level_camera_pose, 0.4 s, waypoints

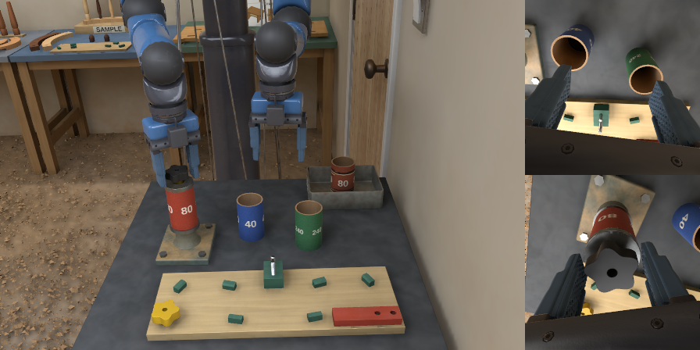R -187 463 854, 0 100 0, 89 0 46, 57. L 14 444 895, 0 100 0, 99 0 -14, 80. Base. Camera 640, -2 48 88, 100 4 0
R453616464500600500589500546057 L503611474500600500599500486080 B500500500

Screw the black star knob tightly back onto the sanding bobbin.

R453616464500600500588500547032
